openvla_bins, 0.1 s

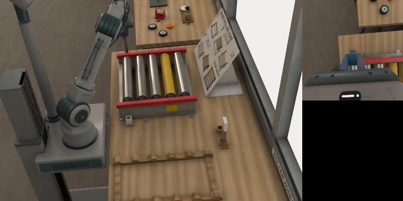R -145 -360 2207, 5 47 88, 99 -10 0, 22. Base. Camera 1367, -7 -75 -66

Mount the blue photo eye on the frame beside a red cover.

128 131 132 128 128 128 1 128 128 128
